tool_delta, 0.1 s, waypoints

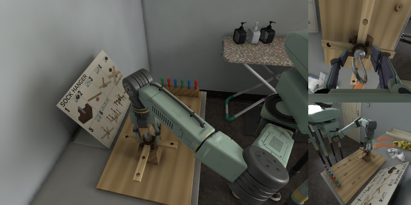R -74 589 433, 0 100 0, 100 0 -7, 60. Base. Camera 757, -6 70 72, 100 9 0

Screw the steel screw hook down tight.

R499500500500500445491 B500500500
